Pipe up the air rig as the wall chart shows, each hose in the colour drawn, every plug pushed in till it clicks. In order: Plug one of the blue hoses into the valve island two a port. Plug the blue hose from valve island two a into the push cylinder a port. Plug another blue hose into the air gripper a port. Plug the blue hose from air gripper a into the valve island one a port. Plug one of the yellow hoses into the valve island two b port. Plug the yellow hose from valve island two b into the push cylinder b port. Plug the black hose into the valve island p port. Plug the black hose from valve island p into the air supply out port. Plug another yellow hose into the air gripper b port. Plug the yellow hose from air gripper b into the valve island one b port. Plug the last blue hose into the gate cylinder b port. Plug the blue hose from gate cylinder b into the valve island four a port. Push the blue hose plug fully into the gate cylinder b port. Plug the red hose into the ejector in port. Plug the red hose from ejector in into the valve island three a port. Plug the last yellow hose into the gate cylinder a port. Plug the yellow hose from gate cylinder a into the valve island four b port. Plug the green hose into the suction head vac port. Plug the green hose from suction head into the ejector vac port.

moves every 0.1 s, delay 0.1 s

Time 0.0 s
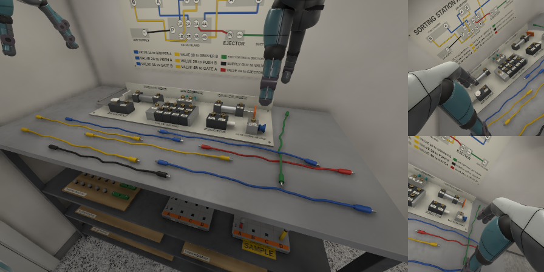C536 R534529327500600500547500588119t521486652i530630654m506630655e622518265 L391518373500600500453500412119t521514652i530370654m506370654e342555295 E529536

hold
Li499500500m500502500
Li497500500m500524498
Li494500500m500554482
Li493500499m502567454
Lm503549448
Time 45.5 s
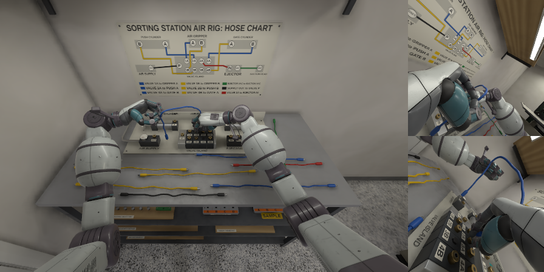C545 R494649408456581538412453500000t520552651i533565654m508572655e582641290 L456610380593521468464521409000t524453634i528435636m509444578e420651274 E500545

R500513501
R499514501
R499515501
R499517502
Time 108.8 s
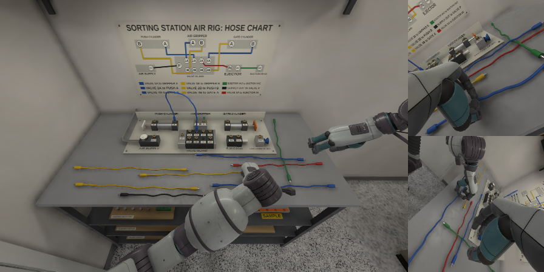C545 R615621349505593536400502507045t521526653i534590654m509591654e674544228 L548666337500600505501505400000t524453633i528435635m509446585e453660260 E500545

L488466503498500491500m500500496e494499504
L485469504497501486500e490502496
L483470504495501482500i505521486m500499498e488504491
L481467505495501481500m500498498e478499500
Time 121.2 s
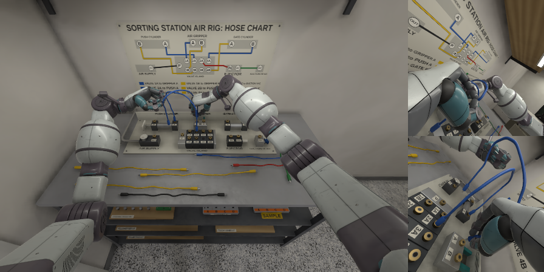C545 R491642432481593530402479502003t522547652i534569654m509570654e580607321 L455606399593520468464521409000t524453634i528435636m509444578e409638287 E500545

hold
hold
hold
R500501498503500498500
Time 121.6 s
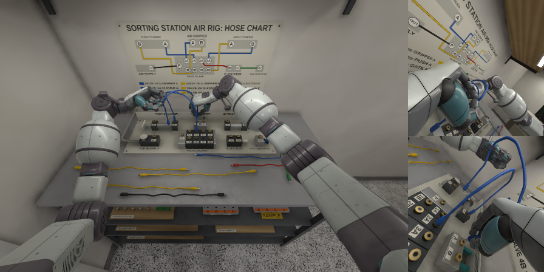C545 R491642432481593530402479502003t522547652i534569654m509570654e580607321 L455606400593520468464521409000t524453634i528435636m509444578e409638287 E500545

R501502495506500496500
R501502493507500494500
R501502493507500494500
R500502495506500495500
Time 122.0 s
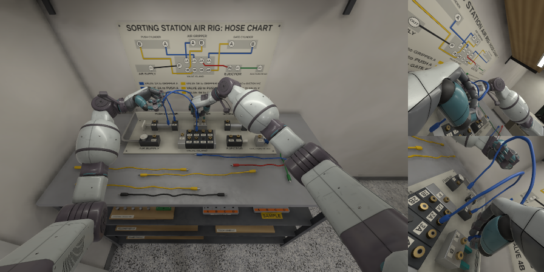C545 R492642431487592538401485501003t522547652i534569654m509570654e583608319 L455606399593520468464521409000t524453634i528435636m509444578e409638287 E500545

hold
R499503501
R498503502
R498503502
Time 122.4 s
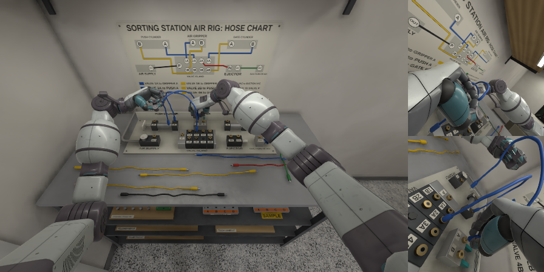C545 R492643430490590541401488500003t522547652i534569654m509570654e585609318 L455606400593520468464521409000t524453634i528435636m509444578e409638287 E500545

R498502502
R498502502
R498502502
R498502502
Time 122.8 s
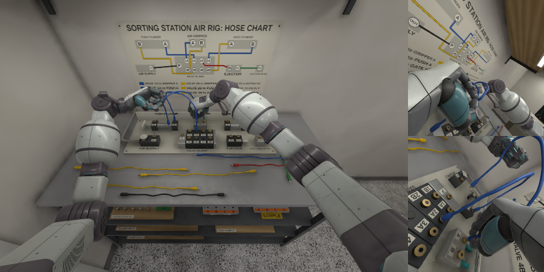C545 R491644431490591541401488500003t522547652i534569654m509570654e584609319 L455606400593520468464521409000t524453634i528435636m509444578e409638287 E500545

R498502502
R498502502
R499503502
R499502502
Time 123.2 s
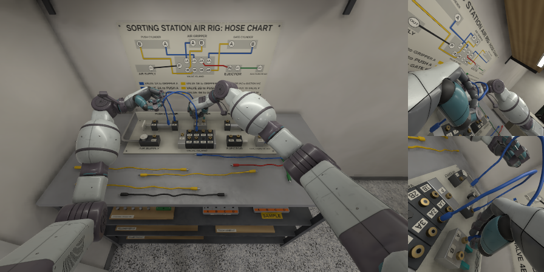C545 R490645432489591541401488500003t522547652i534569654m509570654e582609319 L455606400593520468464521409000t524453634i528435636m509444578e409638287 E500545

R498502502
R498503502
R498503502
R500500500
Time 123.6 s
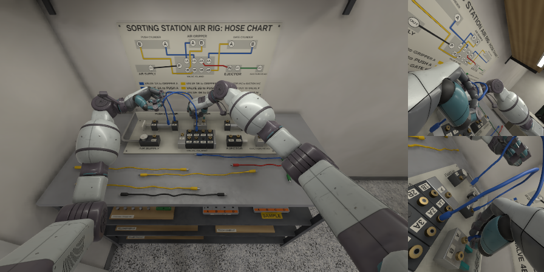C545 R490646433489591541401488500003t522547652i534569654m509570654e581609320 L455606400593520468464521409000t524453634i528435636m509444578e409638288 E500545

R500499500
hold
hold
hold
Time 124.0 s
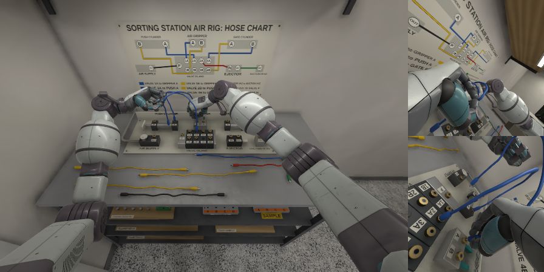C545 R490646432490591541401488500003t522547652i534569654m509570654e581609320 L455606399593520468464521409000t524453634i528435636m509444578e409638287 E500545

hold
R500502501
R500504501
R500504500
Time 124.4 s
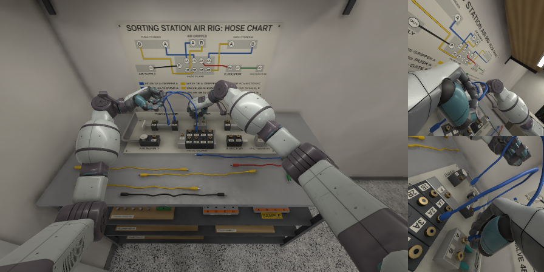C545 R490646433490591541401488500003t522547652i534569654m509570654e581609320 L455606400593520468464521409000t524453634i528435636m509444578e409638287 E500545

hold
hold
hold
hold
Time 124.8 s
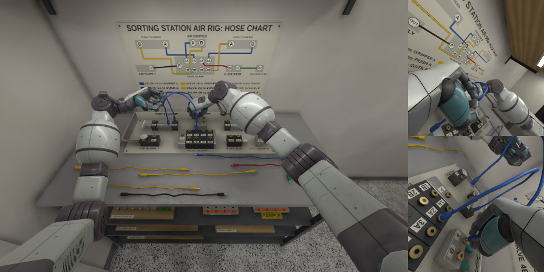C545 R490646433489590541401488500003t522547652i534569654m509570654e581609320 L455606400593520468464521409000t524453634i528435636m509444578e409638287 E500545

R502503499503500504500
R504503498506500508500
R505504497507500510500
R505504498506500509500
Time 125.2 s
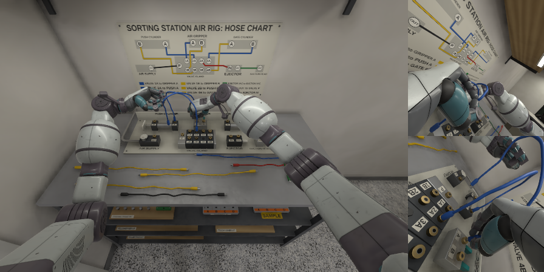C545 R490646432483587546402482500003t521547652i534569654m509571654e583612317 L455606400593520468464521409000t524453634i528435636m509444578e409638287 E500545

R502505499504500506500
R500508500
R500510501
R500512501
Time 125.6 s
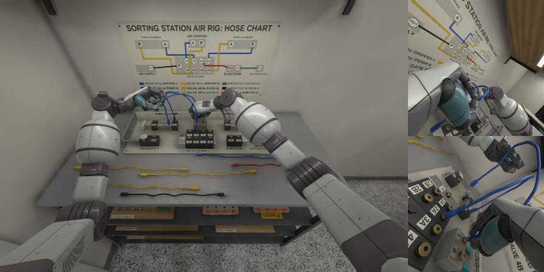C545 R491647432477584550403474499003t521547652i534569654m509571654e585617313 L455606400593520468464521409000t524453634i528435636m509444578e409638288 E500545

R500512501
R500514501
hold
hold
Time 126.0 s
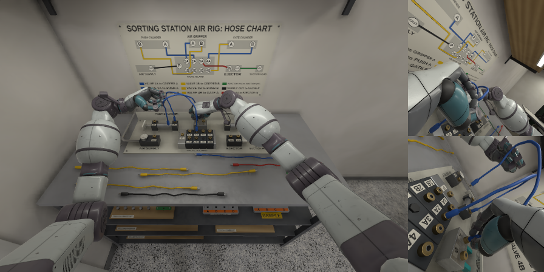C545 R491648432477583550403474498002t520547652i534569654m509571654e585618313 L455606400593520468464521409000t524453634i528435636m509444578e409638288 E500545

hold
hold
hold
hold
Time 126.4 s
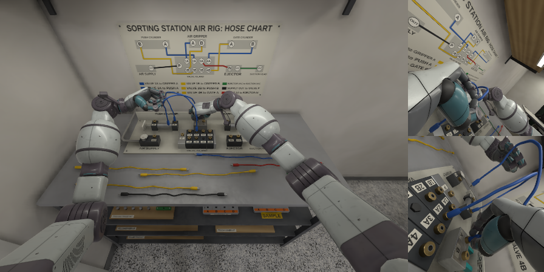C545 R491649432477583550403474499002t520547652i534569654m509572654e585618312 L455606400593520468464521409000t524453634i528435636m509444578e409638288 E500545

hold
hold
hold
hold
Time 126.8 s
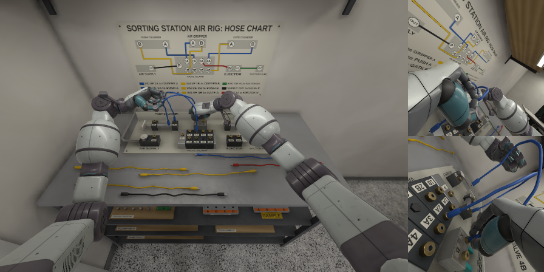C545 R491649432477583550403474499002t520547652i534569654m509572654e585618312 L455606400593520468464521409000t524453634i528435636m509444578e409638288 E500545

hold
R501504501t503518494i498491497m499490496 L500501499
R501500501t501507498i499496499m499496499 L500502497
Rt500499500i500500499m500500499 L500502495
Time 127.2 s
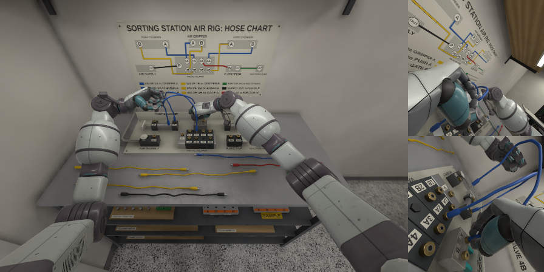C545 R491648432477584550403474499003t520547652i534569654m509572654e585618312 L455606399593520468464521409000t524453634i528435636m509444578e409638287 E500545

R500500501i500501500m500501500 L500501494
Rt500499500 L500502493
Ri500501500m500501500 L500503492
Rt500498500i500502500m500502500 L500503492
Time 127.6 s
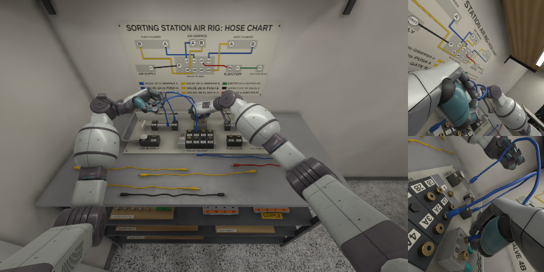C545 R491648431477584550403475499007t521545652i534571655m509573655e585618312 L455606396593520468464521409000t524453634i528435636m509444578e408640284 E500545

R500499500t500493500i500507500m500506500 L500504492
R499487497t500488500i500512500m500509500 L500504492
R497474491t501491501i499510500m500507500 L500504491
R495468478i499505500 L500503490
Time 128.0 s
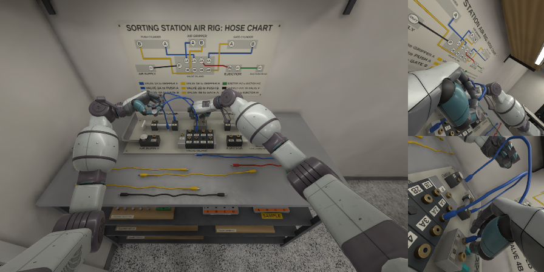C545 R491644431477584550403475499023t520537653i534580654m509580654e586617312 L455607393593520468464521409000t524453634i528435636m509444578e408642281 E500545

R498472466m500502500 L500504489
R514481463t500499500i500499500 L500504489
R533488467 L500503490
R545494472m500499500 L501503491
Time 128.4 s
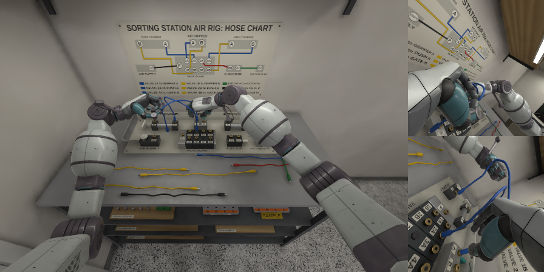C545 R494634418478584550403475499029t521534653i533583654m509583654e595618309 L455608389593520468464521409000t524453634i528435636m509444578e408644278 E500545

R547497473500498500500e543499474 L501504492
R537498470502494499500e539497475 L500503492
R525497464504489497500 L499502492
R511497458506486496500 L499503491
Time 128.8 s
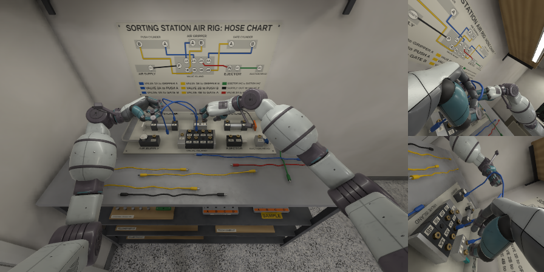C545 R510632406476582552403476493029t521533653i533582654m509582654e612618298 L455609385593520468464521409000t524453634i528435636m509444578e407646274 E500545

R503497455508484495500 L499504492
R498497454508483495500 L500502493
R495497456508484495500 L501502493
R484496462506487496500 L501503494
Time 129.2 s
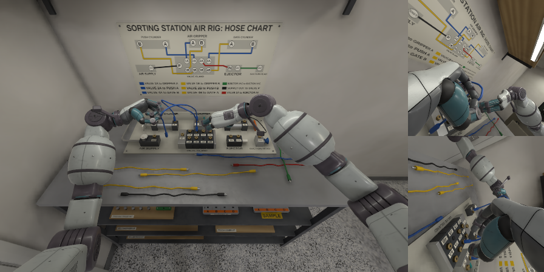C545 R511629388470578556406485470029t521533653i533582654m509582654e623617289 L455610382593520468464521409000t524453634i528435636m509444578e407647271 E500545

R472497469504490497500 L500503494
R457496481502494498500 L499502495
R450497491 L499502495
R449497495 L499502495
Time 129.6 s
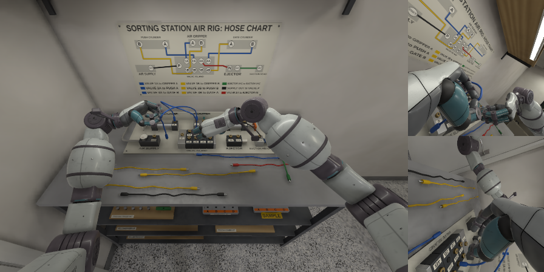C545 R498628377467576557409491459029t521533653i533582654m509582654e621618290 L455611380593520468464521409000t524453634i528435636m509444578e406648269 E500545

R455497496 L499502496
R465497497 L500501495
R473498497 L501501495
R485499498
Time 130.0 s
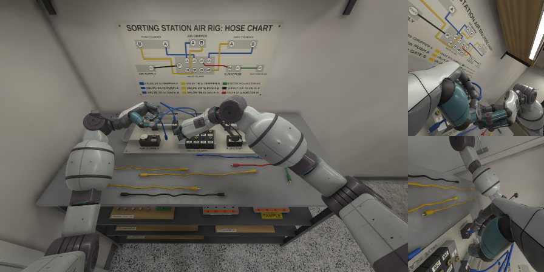C545 R481627376467576556409491459029t521533653i533582654m509582654e609621297 L455612378593520468464521409000t524453634i528435636m509444578e406649267 E500545

hold
hold
R501500500
hold
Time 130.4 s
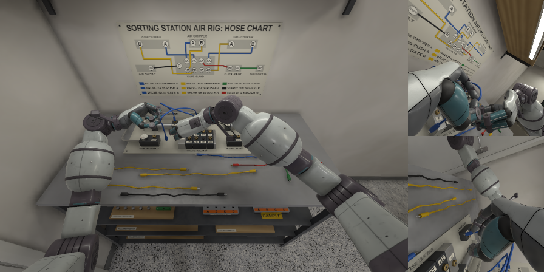C545 R478627375467576556409491459029t521533653i533582654m509582654e606621299 L455612377593520468464521409000t524453634i528435636m509444578e406649266 E500545

hold
hold
hold
hold
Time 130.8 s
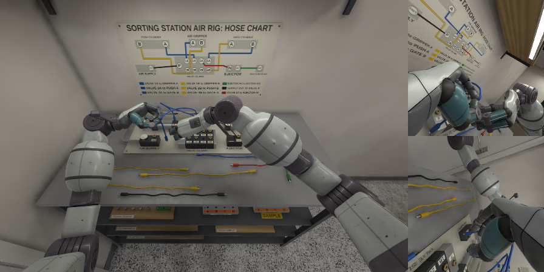C545 R478626375467576556409491459029t521533653i533582654m509582654e606621299 L455612377593520468464521409000t524453634i528435636m509444578e406649266 E500545

hold
hold
hold
hold
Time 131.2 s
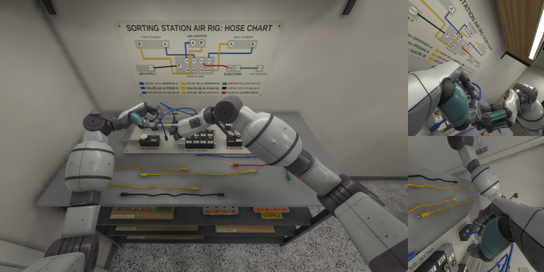C545 R478626375467576556409491459029t521533653i533582654m509582654e606621299 L455612377593520468464521409000t524453634i528435636m509444578e406649266 E500545

hold
hold
hold
R488505498502500500500t500499500i500501500m500501500
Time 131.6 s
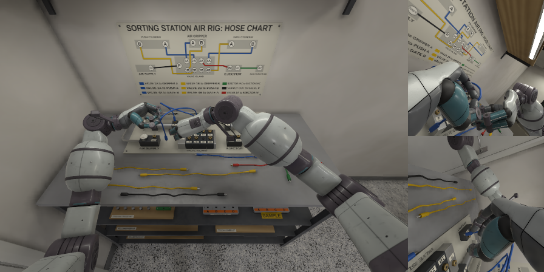C545 R478626375467576556409491459029t521533653i533582654m509582654e606621299 L455612377593520468464521409000t524453634i528435636m509444578e406649266 E500545

R476511496504500500500t500497500i500503500m500503500
R466516495505500500500
R464516497505501500500
R466519503505501500500
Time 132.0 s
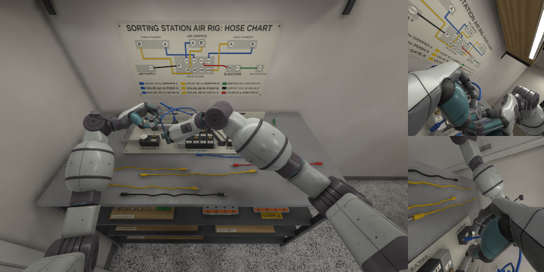C545 R468631374467573560409493458034t521531653i533585654m509585654e601624299 L455612377593520468464521409000t524453634i528435636m509444578e406649266 E500545

R471520512
R479519520502500500500
R486516523
R491513520
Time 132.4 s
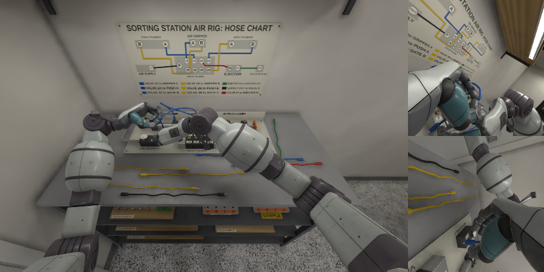C545 R457639380468571563409495459034t521530653i533585654m509585654e590628301 L456612377593520468464521409000t524453634i528435636m509444578e406649266 E500545

R494509515
R497504508
hold
hold
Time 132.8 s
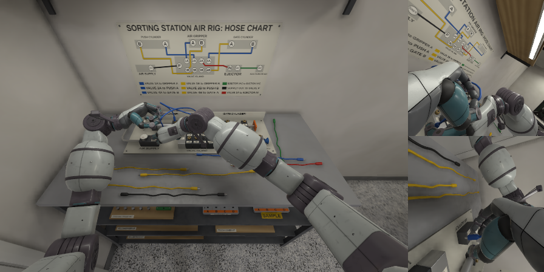C545 R455642385467571563409495459034t521530653i533585654m509585654e586628303 L455612377593520468464521409000t524453634i528435636m509444578e406649266 E500545

hold
R500500501
Rt500503500i500499500m500498500
R500500501499500501500t500506500i500495500m500495500
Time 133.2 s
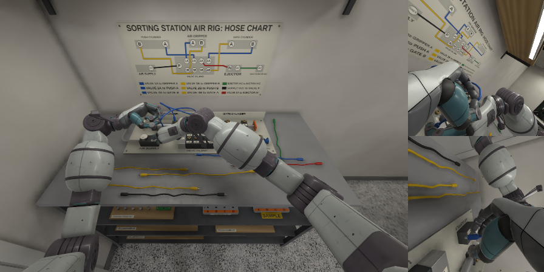C545 R455642385467570563409495459034t521530653i533585654m509585654e586628303 L455612377593520468464521409000t524453634i528435636m509444578e406649266 E500545

R501501501499500502500
Rt500505500i500495500m500495500
Rt500504500i500495500m500495500
Rt500504500i500495500m500495500
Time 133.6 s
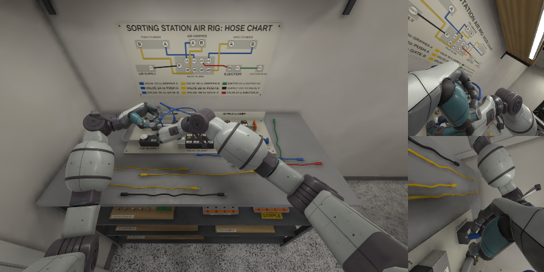C545 R455642386466571562409493459022t521537653i533580655m509579654e586628303 L455612377593520468464521409000t524453634i528435636m509444578e406649266 E500545

Rt500504500i500495500m500495500
Rt500504500i500495500m500495500
Rt500504500i500495500m500495500
Rt500504500i500495500m500495500
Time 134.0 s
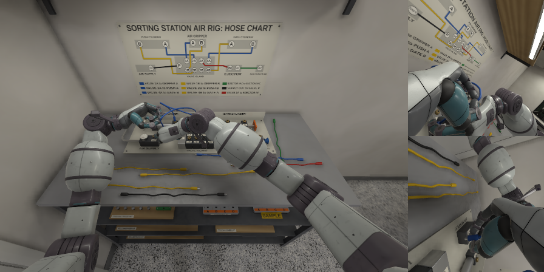C545 R455642386466570562409493459011t521541653i533573655m509573655e586628303 L455612377593520468464521409000t524453634i528435636m509444578e406649266 E500545

Rt500505500i500495500m500495500
Rt500499500i500500499m500495500
Rt501502499i500498499m500499499
Rt502511497i499494498m499497498
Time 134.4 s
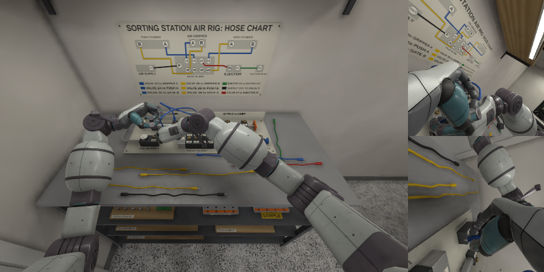C545 R455642386466570562409493459007t521542654i534571655m509568655e586628303 L455612377593520468464521409000t524453634i528435636m509444578e406649266 E500545

Rt502520494i498490498m499495497
Ri498490497m499494497
Ri498488496
Rt503515495i497486495m500495498
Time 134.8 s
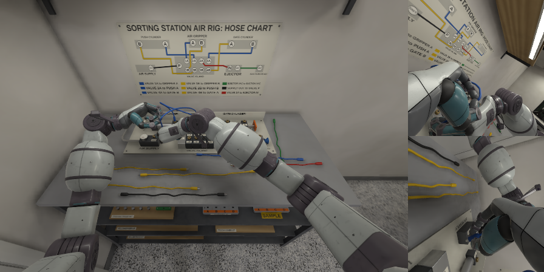C545 R455642386466570562409493459001t520547653i534571656m508565653e586628303 L455612377593520468464521409000t524453634i528435636m509444578e406649266 E500545

Rt504516495
hold
Rt505517494i497486495 Li505521484
Rt505518494 L499500500t502487493i502511492m500501503
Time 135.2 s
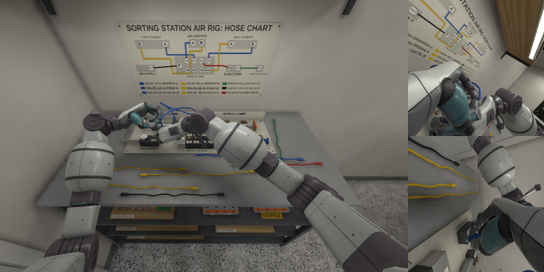C545 R455642386466570562409493459000t520547653i534571655m509565653e586628303 L455612377593520468464521409000t524453634i528435636m509444578e406649266 E500545

Rm499495498 Lt500509503i498488503m500502509
Rt505518493i496485494 Lt498523505i494471505m500501509
Rt505519493 L499499500t497526505i491467505m500500508
Ri496484494 Lt497521503i493475502m500500507
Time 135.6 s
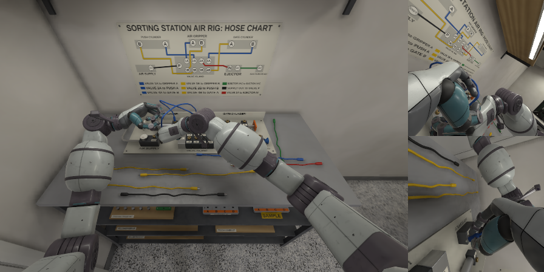C545 R455642386466570562409493459000t519548652i535571655m508563653e586628303 L455612377593520468464521409014t523466638i526416640m509446587e406649266 E500545

Rt506519493 L497499501t499510501i498492500m500500505
Ri496483493 L491499501t500504501i500501500
Rt506520493m500494497 L482498500
Rt507520493 L472498500
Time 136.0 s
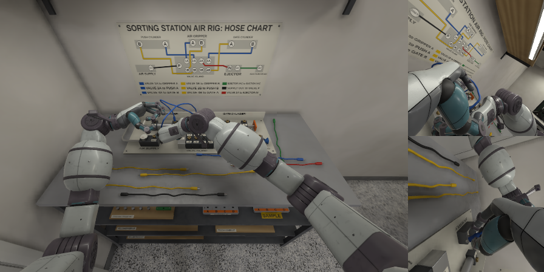C545 R455642386466570562409493459000t519549652i535570655m508562652e586628303 L453611378593520468464521409036t522480640i523403641m509446593e405649267 E500545

R500499500499501500500 L464497499t501500500
R503498501498505501500 L457499496500500501500
R507497502496510502500 L453503491500499503500
R510496502495514503500 L458509484501497508500
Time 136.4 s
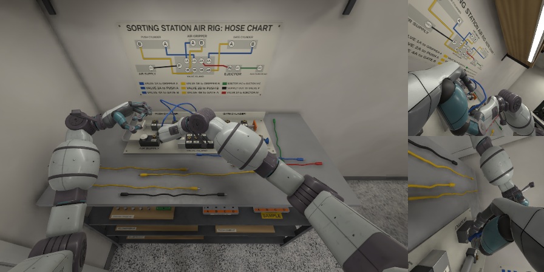C545 R456642386468571562407491463000t519548652i536570655m508562652e586628302 L437611376593520468464521409035t523480640i523404641m509446593e399646266 E500545

R512495502494516503500t508520493i495482493 L465514477501495514500
R512494502494517504500 L471519471502494518500
R513494503493518504500 L472522468502494519500
R513494503493519504500 L473524467502494519500
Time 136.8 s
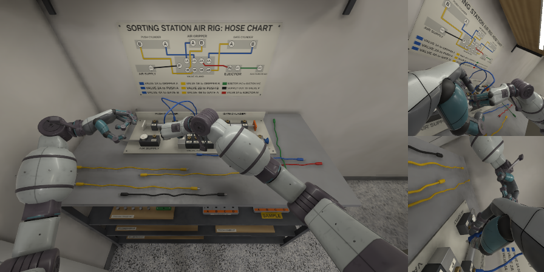C545 R461640387478576562402484486000t520549652i536570655m508561652e586632298 L423618367589539476468516407035t523480640i523404641m509446593e387644255 E500545

R513494505494519503500 L473523469502494518500
R513495504494519503500 L479520475502494518500e482496463
R513495504493518503500t504522492i495485495m499494497 L485515482501494518500e485494471
R513494505493518503500 L490512485501494519500e485493474
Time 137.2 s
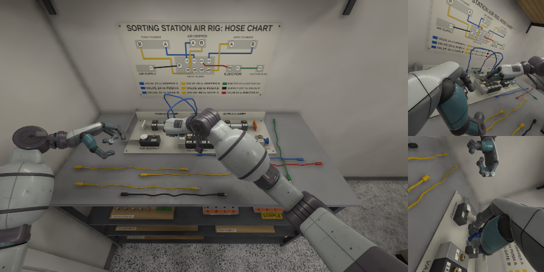C545 R468638388490581557403478514000t520549652i536570655m508561652e583638293 L413628356577562485473510404035t523480640i523404641m509446593e378642237 E500545

R513493506494519503500 L490510486502494519500
R512496504494519503500 L491513485502494519500
R512494504494519503500 L490512485502493518500
R511495504493518503500e492500501 L490512486502493518500
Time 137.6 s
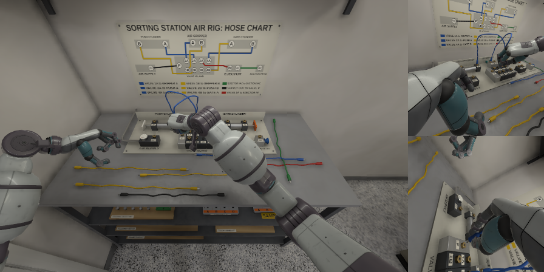C545 R473636390500586550412476540000t519549652i535571656m508562652e577642289 L408634350559580493480506402035t523480640i523404641m509446593e372639226 E500545

R511497505493518503500e495497505 L491514486502494519500
R510497507494519503500e495495508 L492513487502494519500
R509500508493518503500e497493511 L492514486501493519500
R510501514495515502500e498492512 L491513486502493518500
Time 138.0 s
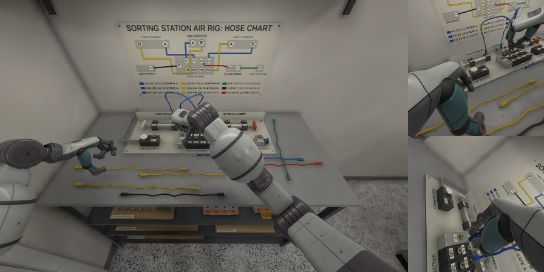C545 R478635392507591540427477564000t519549652i535571656m508562652e574642291 L403640344536593499488504401035t523480640i523404641m509446593e368636216 E500545

R512503522496511502500e496493509 L491513486502494518500
R509512528498506501500e499492510 L492514487501494517500
R505514532e509484517 L493511489501495516500
R503515528500501500500e509484516 L495510491501496513500
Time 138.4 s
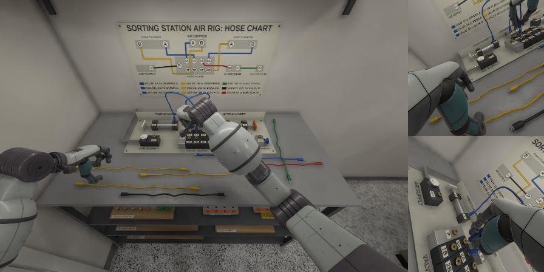C545 R482638402510593534436479574000t519549652i535571656m508562652e573639296 L398645339512599504497504400035t523480640i523404641m509446593e368635208 E500545

R501511521 L496508493501497510500
R500506511 L497504496501498506500
hold
hold
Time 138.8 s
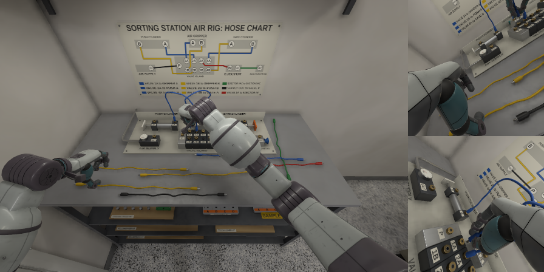C545 R482642409510594534437480575000t519549652i535571656m508562652e574634300 L396648337500600506500506400035t523480640i523404641m509446593e368635204 E500545

R500500500 L500500500
hold
hold
hold
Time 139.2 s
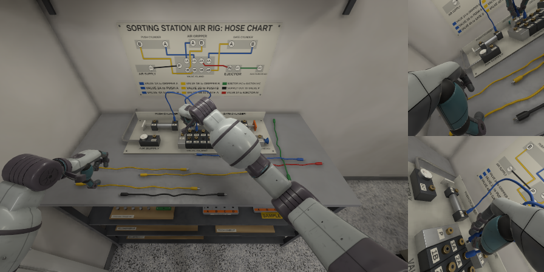C545 R482642409510593534437479575000t519549652i535571656m508562652e574635300 L396648337500600505500505400035t523480640i523404641m509446593e368635204 E500545

R500501499501500501500
R500503497502500502500
R500505495503500504500
R500505495503500505500
R500504495503500504500
